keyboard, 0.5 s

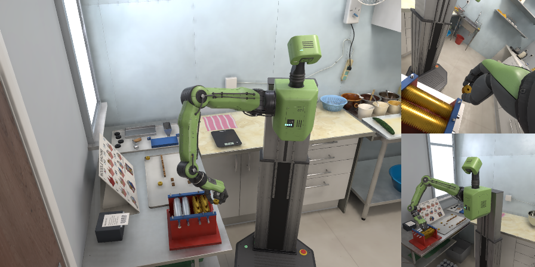R 35 930 1071, 5 100 2, 99 -5 13, 18, tips 15 29 124, 24 61 126, 6 63 126, -10 43 56. Base. Camera 1973, -2 49 87, 100 3 0

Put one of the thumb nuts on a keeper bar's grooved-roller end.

> f8 x15
